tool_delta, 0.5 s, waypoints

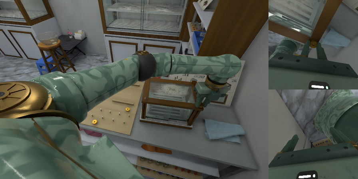R 158 876 -283, 1 100 1, -91 1 42, 110. L 311 446 352, 0 100 0, 100 0 2, 24. Base. Camera 1517, 0 71 71, 100 0 0

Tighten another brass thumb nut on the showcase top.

R500500500 L502500500502501627492 B500500500
